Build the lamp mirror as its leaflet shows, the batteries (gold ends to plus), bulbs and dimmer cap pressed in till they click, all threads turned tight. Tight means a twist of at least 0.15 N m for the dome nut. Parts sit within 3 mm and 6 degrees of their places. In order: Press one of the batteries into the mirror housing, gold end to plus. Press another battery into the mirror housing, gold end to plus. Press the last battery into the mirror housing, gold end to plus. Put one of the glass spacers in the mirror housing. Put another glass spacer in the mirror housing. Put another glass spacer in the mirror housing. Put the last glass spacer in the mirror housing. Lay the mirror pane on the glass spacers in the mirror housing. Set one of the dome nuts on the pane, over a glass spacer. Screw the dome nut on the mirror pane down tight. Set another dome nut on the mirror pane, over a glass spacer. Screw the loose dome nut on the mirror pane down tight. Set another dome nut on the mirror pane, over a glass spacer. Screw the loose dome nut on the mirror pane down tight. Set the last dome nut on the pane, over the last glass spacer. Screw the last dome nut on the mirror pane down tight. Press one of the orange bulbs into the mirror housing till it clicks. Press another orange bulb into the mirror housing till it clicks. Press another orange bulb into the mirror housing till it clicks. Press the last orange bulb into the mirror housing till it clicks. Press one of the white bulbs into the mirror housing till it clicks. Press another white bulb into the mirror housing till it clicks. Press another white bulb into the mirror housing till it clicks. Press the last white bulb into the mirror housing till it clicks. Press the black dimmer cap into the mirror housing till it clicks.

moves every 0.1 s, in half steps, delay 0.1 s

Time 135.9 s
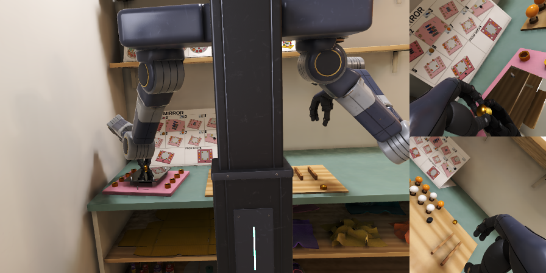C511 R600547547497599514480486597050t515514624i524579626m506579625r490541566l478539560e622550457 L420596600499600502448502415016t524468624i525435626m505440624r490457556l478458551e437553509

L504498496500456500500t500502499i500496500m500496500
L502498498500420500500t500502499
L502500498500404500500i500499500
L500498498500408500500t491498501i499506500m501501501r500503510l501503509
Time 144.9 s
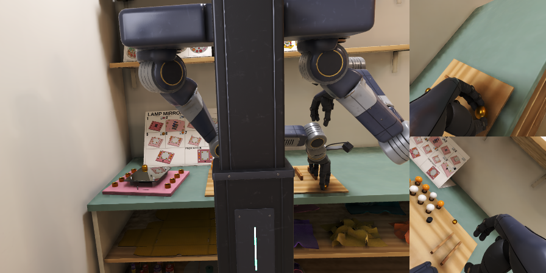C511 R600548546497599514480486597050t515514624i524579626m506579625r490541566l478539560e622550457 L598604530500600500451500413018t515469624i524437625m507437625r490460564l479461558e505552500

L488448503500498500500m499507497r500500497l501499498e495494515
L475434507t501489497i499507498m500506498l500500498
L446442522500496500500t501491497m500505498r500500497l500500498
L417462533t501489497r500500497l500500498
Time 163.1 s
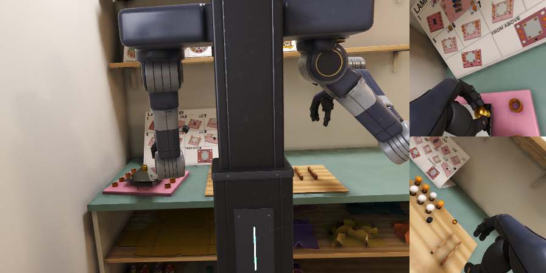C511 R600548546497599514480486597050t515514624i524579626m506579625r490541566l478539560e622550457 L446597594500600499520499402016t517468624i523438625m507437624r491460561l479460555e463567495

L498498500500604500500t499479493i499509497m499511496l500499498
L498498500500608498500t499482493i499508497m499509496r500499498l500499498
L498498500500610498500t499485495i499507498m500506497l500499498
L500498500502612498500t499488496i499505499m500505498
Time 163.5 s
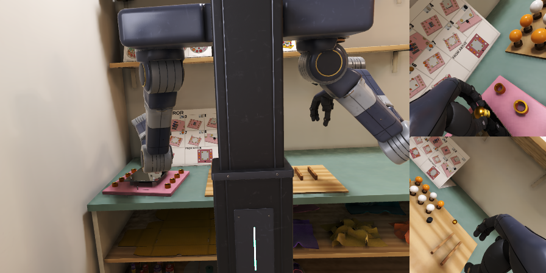C511 R600547546497599514480486597050t515514624i524579626m506579625r490541566l478539560e622550457 L446597594499600499444499417016t516469624i524438624m506437625r491459558l479459553e451562501

L500498500502606498500t499494498i500502499m500502499
L500496500500596498500t500499500i500499500m500500501r500501501l500500501
L500496500500574498500t500501500i500498500m500498500
L500496500500508498500t500502500i500497500m500497500
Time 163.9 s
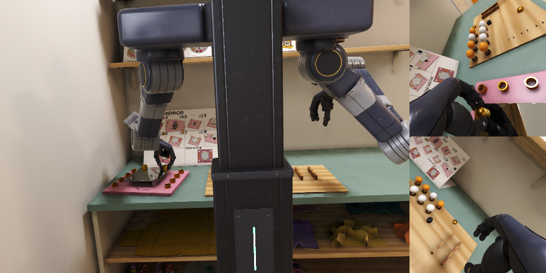C511 R600547546497599514480486597050t515514624i524579626m506579625r490541566l478539560e622550457 L445597594500600500402500482020t517471624i524437625m506437625r491460558l478459553e440544521

L500496498500444500500
L500498496500412500500
L502496496500398500500
L502496498500392500500t499501500r500500502l500500501
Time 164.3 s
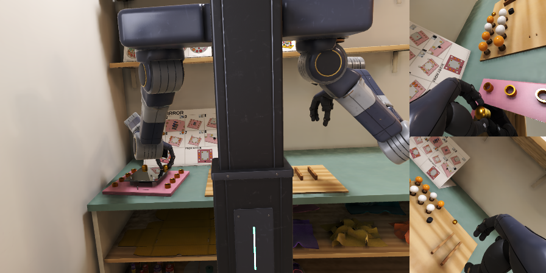C511 R600547546497599514480486597050t515514624i524579626m506579625r490541566l478539560e622550457 L445596594500600500421500439023t516472624i524435625m506434625r491460558l478459553e444554511

L500498500500392500500i500499500m500499500r500500503
L500498500500392500500i500499501r500500503l501503503
L502498500500394502500l501502503e557522466
L500498500500398502500i500499501r499500502l501501503e569512487
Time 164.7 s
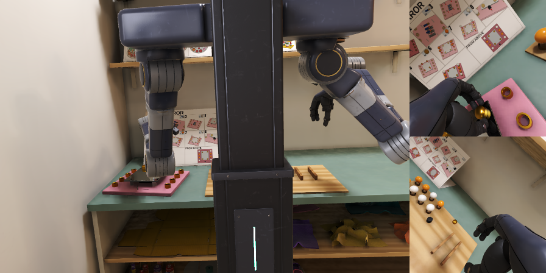C511 R600547546497599514480486597050t515514624i524579626m506579625r490541566l478539560e622550457 L446596594501600499492499400025t516473624i524434625m506433625r491460561l479461555e455565497

L500498500500400502500r499500502l500500502e565500505
L502500500500398502500l500500502
L502500500500394502500r500500502l500500502
L500498502498392500500t499496501i500505500m500504501r500500503l500500502
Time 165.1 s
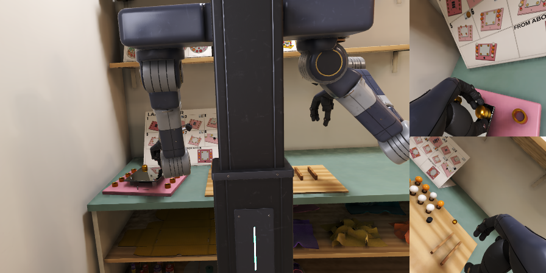C511 R600547546497599514480486597050t515514624i524579626m506579625r490541566l478539560e622550457 L446596594501600500564500423025t516473624i524433626m506433625r490460564l479461558e467566496

L500498502498390500500
L502498500498424502500t500496500
L502498500498510502500t501495498i499502499m500500499r500499500
L500500498498582500500t501497499i500501499m501502499
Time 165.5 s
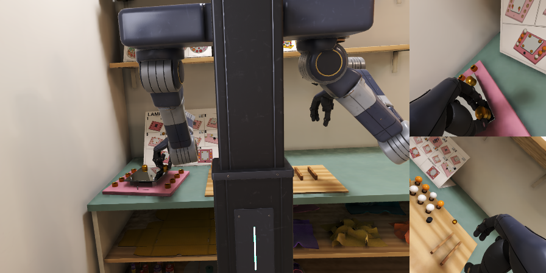C511 R601548547497599514480486597050t515514624i524579626m506579625r490541566l478539560e622550457 L446596594500600500594500466019t515471625i524437626m506436626r490460566l479461559e473560507

L500498496500606500500
L498498496500610500500t499497499i500502499
L498498500500608500500t499490497i499507498m499504498r500500498l500499498e452514467
L502498502502606500500t500485495i498511497m499506497r500500497l501500497e434506483
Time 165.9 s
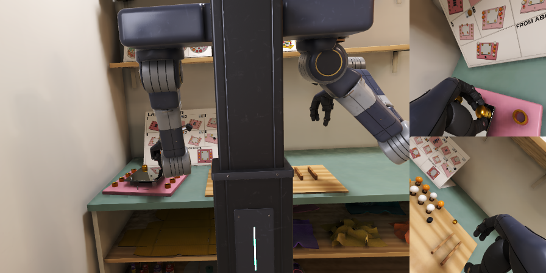C511 R600547546497599514480486597050t515514624i524579626m506579625r490541566l478539560e622550457 L445596594500600499541500409018t515470624i524436625m507437625r490459566l478461559e465566495

L502498500502604498500t501484495m499506497l501499497e434496501
L502498498500602498500t502484495m500506498r500500497l501499497
L502498498500604500500t503484495r500500497
L502498498500608500500t503485495l500500498
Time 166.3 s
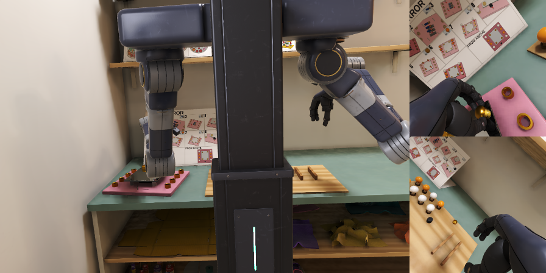C511 R600547546497599514480486597050t515514624i524579626m506579625r490541566l478539560e622550457 L445597594500600499474499403017t514469624i524437625m506438625r490459562l479460556e455565496

L502498498500610498500t503485496m500505498r500500497l500500498
L502498498500610498500t502489497i499507498m500504498
L502498498502602498500t501496499i500502499m500501499r500499500l500499500
L502498498502592500500t500501500i500499500m500499500r500500502l500500501
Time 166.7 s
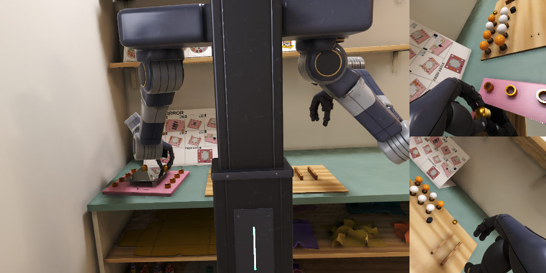C511 R600547546497599514480486597050t515514624i524579626m506579625r490541566l478539560e622550457 L445597594500600500408500462017t515470624i524437625m506439624r490459559l479460553e442550515

L502496496500568500500t499502500i500497500m500497500
L502496496500532500500t499502500i500497500m500497500
hold
hold
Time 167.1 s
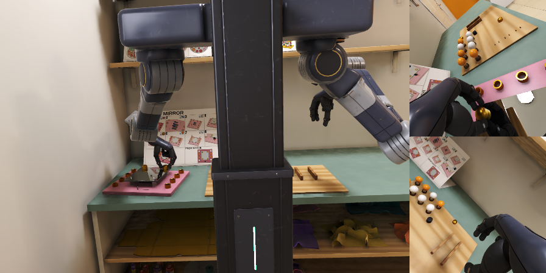C511 R600547546497599514480486597050t515514624i524579626m506579625r490541566l478539560e622550457 L446596594500600500400500492023t514473624i524435625m506436624r490459561l478460555e440541523

hold
L498500498500462500500
L500500498500426500500
L500498496500408500500t500499499
